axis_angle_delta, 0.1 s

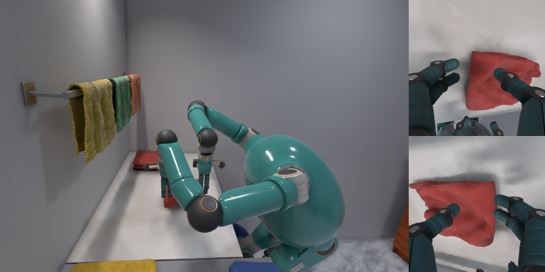R 372 17 877, 3 -24 -97, -1 97 -24, 49, tips 0 -34 145, 12 33 146, -12 33 147. L 519 55 884, 2 -27 -96, 13 -96 27, 49, tips 0 33 145, 12 -33 146, -12 -33 146. Base. Camera 474 868 1356, -11 -95 -29, -99 10 6

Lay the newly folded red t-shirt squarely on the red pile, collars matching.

right position: -0.1 0.3 -0.5; rotation: -0.39 -0.92 -0.01 0.5; gripper: 4.9; thumb: 0.0 0.0 0.0; index: 0.0 0.0 0.0; middle: 0.0 0.0 0.0
left position: -0.8 -1.3 -0.8; rotation: 0.20 -0.10 -0.97 4.6; gripper: 5.0; thumb: 0.0 0.0 0.0; index: 0.0 0.0 0.0; middle: 0.0 0.0 0.0
base: 0.0 0.0 0.0
